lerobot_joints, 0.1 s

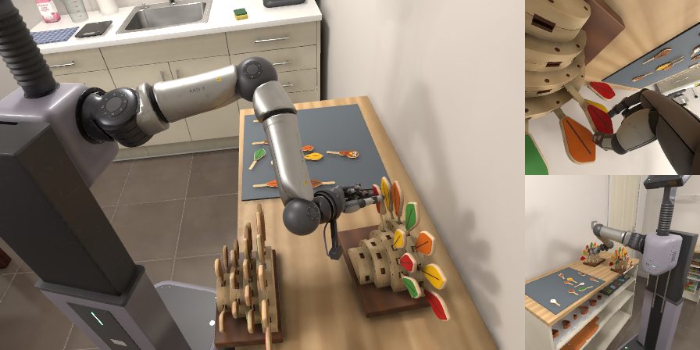R joints 115 62 -78 98 -42 102 -74, 96 -679 147, 39 -92 1, 76 31 -57, 19, tips 14 18 104, 13 61 105, 6 38 53, -9 36 47. Torso joints 824. Base. Camera -463 -629 712, 70 25 -67, 24 -97 -11
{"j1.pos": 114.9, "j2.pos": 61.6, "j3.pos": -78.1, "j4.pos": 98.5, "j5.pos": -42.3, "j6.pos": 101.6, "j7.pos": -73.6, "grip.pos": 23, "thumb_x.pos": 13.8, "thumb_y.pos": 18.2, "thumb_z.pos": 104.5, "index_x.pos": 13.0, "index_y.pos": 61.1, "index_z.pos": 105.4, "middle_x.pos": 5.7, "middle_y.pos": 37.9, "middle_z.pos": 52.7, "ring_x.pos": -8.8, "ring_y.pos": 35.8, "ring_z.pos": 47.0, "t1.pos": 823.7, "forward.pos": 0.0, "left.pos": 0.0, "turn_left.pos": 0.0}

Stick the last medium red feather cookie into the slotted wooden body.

{"j1.pos": 114.4, "j2.pos": 63.6, "j3.pos": -76.7, "j4.pos": 96.7, "j5.pos": -42.5, "j6.pos": 100.3, "j7.pos": -74.6, "grip.pos": 4, "thumb_x.pos": 14.6, "thumb_y.pos": 29.3, "thumb_z.pos": 102.4, "index_x.pos": 13.7, "index_y.pos": 49.6, "index_z.pos": 102.7, "middle_x.pos": 5.7, "middle_y.pos": 37.9, "middle_z.pos": 52.6, "ring_x.pos": -8.8, "ring_y.pos": 35.8, "ring_z.pos": 46.9, "t1.pos": 823.7, "forward.pos": 0.0, "left.pos": 0.0, "turn_left.pos": 0.0}
